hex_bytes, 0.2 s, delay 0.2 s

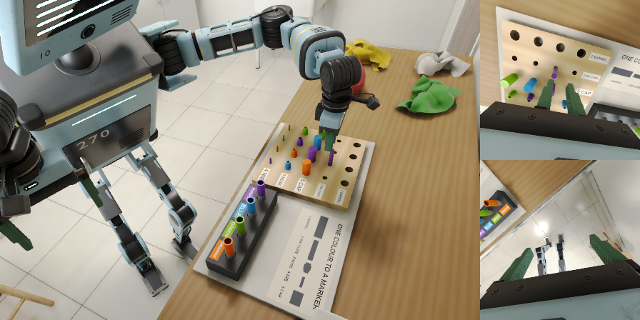R -336 411 303, 0 100 0, -75 0 -66, 110. L 195 577 634, 1 100 0, -42 0 -91, 25. Base. Camera 702, -6 70 71, 100 9 0

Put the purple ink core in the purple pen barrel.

8008008008008008000008047E380E800800800C6A800800800
